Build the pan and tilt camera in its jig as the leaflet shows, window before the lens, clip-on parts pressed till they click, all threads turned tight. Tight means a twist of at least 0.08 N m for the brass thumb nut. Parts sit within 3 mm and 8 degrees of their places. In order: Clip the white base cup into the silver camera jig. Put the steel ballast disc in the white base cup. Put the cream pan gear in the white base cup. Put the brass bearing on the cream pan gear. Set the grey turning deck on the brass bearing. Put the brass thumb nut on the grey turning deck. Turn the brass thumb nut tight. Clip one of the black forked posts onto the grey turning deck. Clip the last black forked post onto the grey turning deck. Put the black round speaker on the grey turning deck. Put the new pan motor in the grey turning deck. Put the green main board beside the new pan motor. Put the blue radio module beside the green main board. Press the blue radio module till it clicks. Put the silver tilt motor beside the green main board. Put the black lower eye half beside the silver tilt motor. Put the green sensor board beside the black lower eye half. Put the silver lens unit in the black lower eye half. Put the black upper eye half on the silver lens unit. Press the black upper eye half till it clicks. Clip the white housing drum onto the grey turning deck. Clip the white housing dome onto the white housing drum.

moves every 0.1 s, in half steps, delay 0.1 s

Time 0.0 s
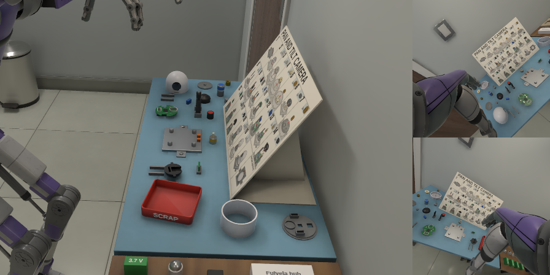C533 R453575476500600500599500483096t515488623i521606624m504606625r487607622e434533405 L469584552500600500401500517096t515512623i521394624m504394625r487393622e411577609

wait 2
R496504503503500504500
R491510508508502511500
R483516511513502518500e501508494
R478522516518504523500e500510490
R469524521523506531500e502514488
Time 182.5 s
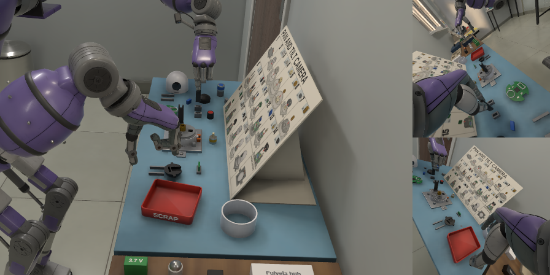C533 R482620416499600500591501542046t515505624i515588625m507544574r490540566e401609384 L500633521500600500498500600000t515461625i516446626m507456565r490458557e449573592

L478434414e524462464
L478442412500502500500e526460458
L478448406
L476472402498502500500
L476490398
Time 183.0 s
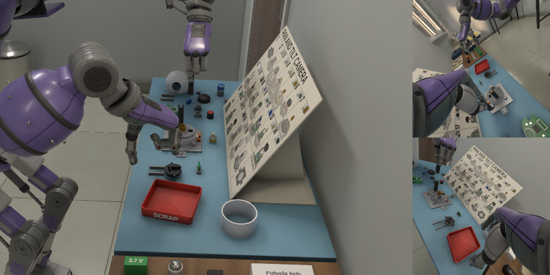C533 R482620416499600500591501542046t515505624i515588625m507544574r490540566e401609384 L494618498500600500499500600000t515461625i516446626m507456565r490458557e456564580

L476514402e530494434
L480530416e526498438
L488548450e516514462
L494560480e510528482
L500554498e504524496
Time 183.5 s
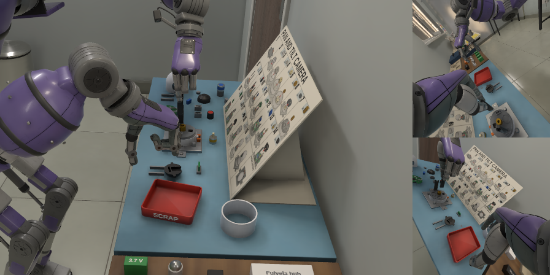C533 R482620415499600500591501542046t515505624i515588625m507544574r490540566e401609384 L490624478499600500500500600000t515461624i516446626m507455565r490458557e461566568

L500540502
L500526502500502500500
L500516500
L500508500
hold
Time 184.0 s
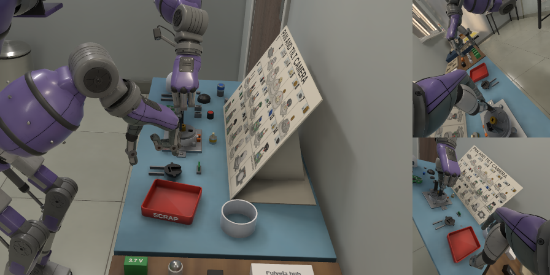C533 R482620415499600500591501542046t515505624i515588625m507544574r490540566e401609384 L490632478499600500501500600000t515461624i516446626m507455565r490458557e462569567

hold
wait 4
L500500500500498500500
L500502500498494498500
L500502500496492498500
L500502500496492498500
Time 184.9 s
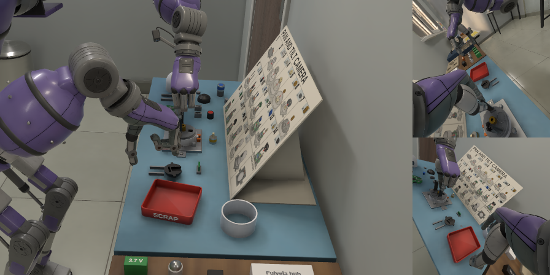C533 R482620415499600500591501542046t515505624i515588625m507544574r490540566e401609384 L490633478500600498497502600000t515461625i516446626m507455565r490458557e461569568

L500504502496494500500
L500508500
L498510500500500500500
L500508500
L500508500
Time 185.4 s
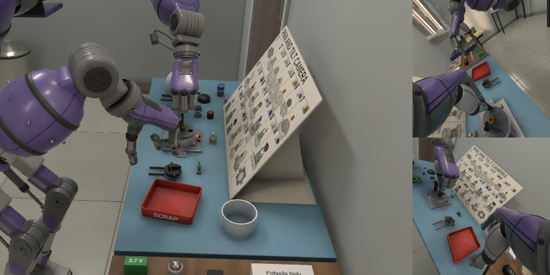C533 R482620415499600500591501542046t515505624i515588625m507544574r490540566e401609384 L490635478501600497495503600000t515461625i516446626m507455565r490458557e461570569

L500508500
L500506500
L500504500
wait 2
L500504500t501487495i502513495
L498506500t503479491i504520491
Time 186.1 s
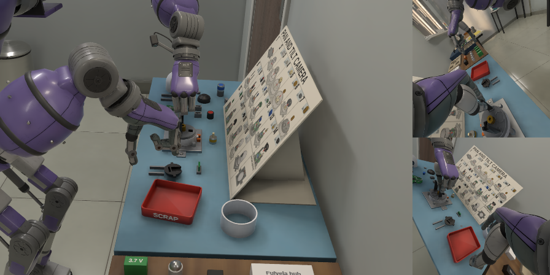C533 R482620415499600500591501542046t515505624i515588625m507544574r490540566e401609384 L490636478501600497495503600000t515461624i516446626m507455565r490458557e461570569

L498510500t503477490i504522489m500500499
Lt503478491r500499499
L500510502m500500498
hold
hold
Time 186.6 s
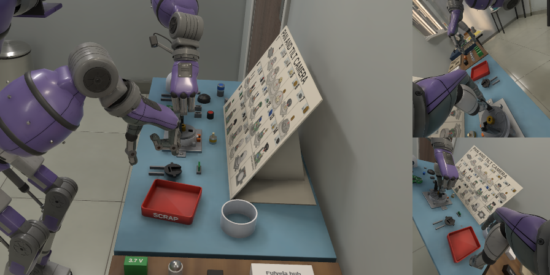C533 R481620416499600500591501542046t515505624i515588625m507544574r490540566e401609384 L490636478501600497495503600000t515460624i518446625m507455563r490457557e461571569

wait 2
L500512504
L500514504
L500516504
L498520504
L498522504
hold
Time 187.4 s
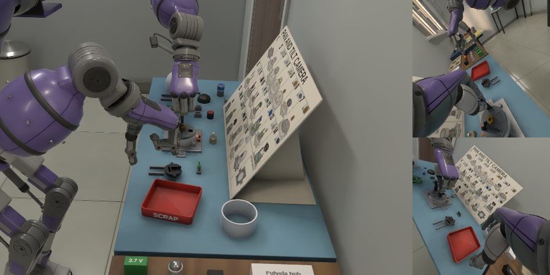C533 R481620416499600500591501542046t515505624i515588625m507544574r490540566e401609384 L490636478501600496495504600000t515460624i518446625m507455563r490457556e461571569

hold
L500510504t502489496i501512496
L498502504t499500500i500501500
L498502502t500501500i500499500
Lt500502500i500499499
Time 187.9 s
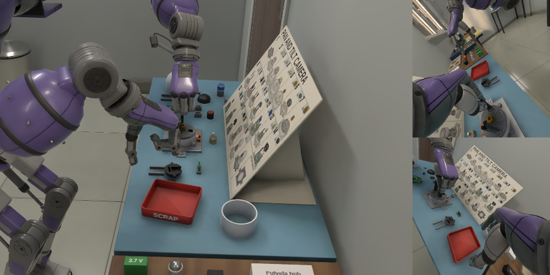C533 R482620415499600500591501542046t515505624i515588625m507544574r490540566e401609384 L490636478501600497495503600000t514461624i517445626m507455563r490457556e461571569

L500498500i500499499
L500488500t500502500i500498500
L500472500t500506500i499494500m500500503r500502503e498480502
L500464500m500501504r500502506
L500464500t501505500m499501508r500502507
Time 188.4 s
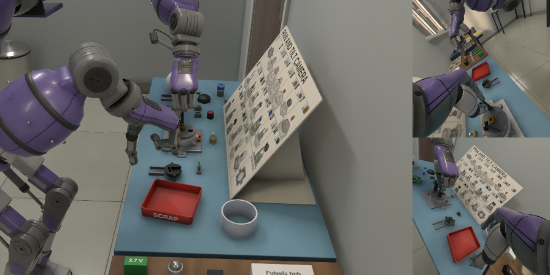C533 R482620416499600500591501542046t515505624i515588625m507544574r490540566e401609384 L490632478501600497495503600004t514467624i516439625m507456565r490459560e461568569

L500472500i499498500r500501505
L500484500r500501503
Lm500500502r500500502
Lm500500502
Lm500500502r500500501
L502500502t500504500i500497500m500500502
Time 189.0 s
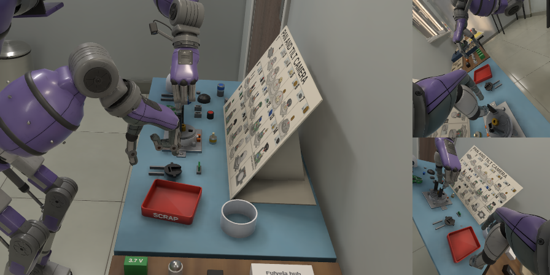C533 R482620415499600500591501542046t515505624i515588625m507544574r490540566e401609384 L489628478501600497495503600007t515469624i516437625m506457573r490460566e460567570

L504494506500498498500t500509500i500492500
L506490514500496494500
L514492528502494486500i499495500
L520496542504490480500e482478534
L524498554504486476500e478470538
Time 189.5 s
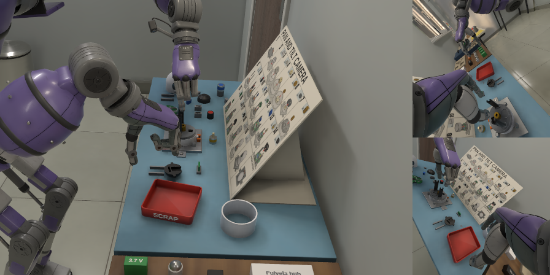C533 R482620415499600500591501542046t515505624i515588625m507544574r490540566e401609384 L493627484509600499491502600020t515478624i515429625m506457574r490460566e458564574

L528500562504486472500
L530500562504486472500
L530508564506484472500
L530522562508484472500
L530540560510486472500
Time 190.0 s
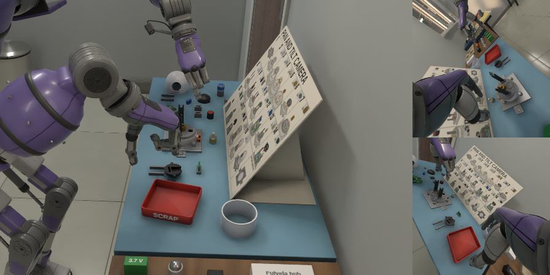C533 R482620416499600500591501542046t515505624i515588625m507544574r490540566e401609384 L500627499531595505479502598020t515478624i515429625m506457574r490460566e453560584

L528558558510486474500
L528566556508486474500
L524560548508488478500
L518548538506492482500
L512538524504494488500
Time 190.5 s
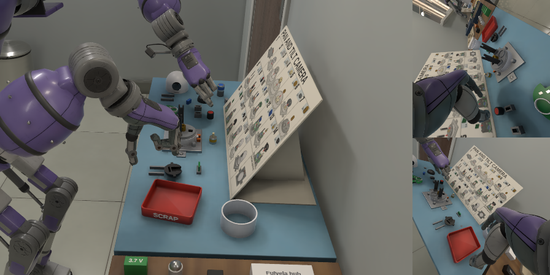C533 R482620416499600500591501542046t515505624i515588625m507544574r490540566e401609384 L508642514550585517467500594020t515478624i515429625m506457574r490460566e448573592

L508530514502496492500e500518500
L504520504e502508498
L502512500e502504498
Le500506500
hold
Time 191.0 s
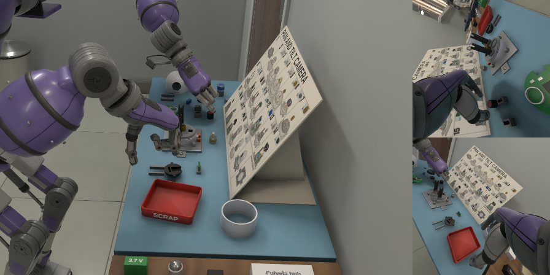C533 R482620415499600500591501542046t515505624i515588625m507544574r490540566e401609384 L509647516553583519465501594020t515478624i515429625m506457574r490460566e449576592

hold
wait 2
L500514500
L498524500
L498528500
L500520498
